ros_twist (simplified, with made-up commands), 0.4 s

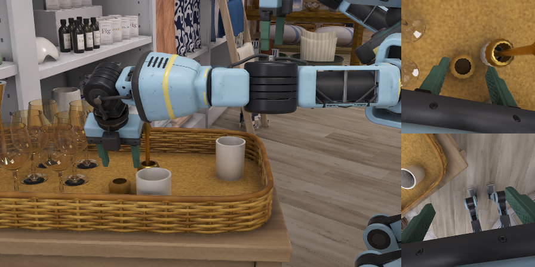R 470 63 310, 0 0 -100, 0 -100 0, 110. L 668 486 88, 15 -40 -90, -93 -37 0, 58. Camera 94 1291 483, 41 -86 -32, -90 -43 1

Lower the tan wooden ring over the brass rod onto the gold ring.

right_twist: {linear: {x: 0.000, y: -0.001, z: 0.000}, angular: {x: 0.00, y: 0.00, z: 0.00}}
right_gripper: {position: 0.110}
left_twist: {linear: {x: 0.013, y: 0.003, z: 0.001}, angular: {x: 0.01, y: 0.02, z: 0.04}}
left_gripper: {position: 0.058}
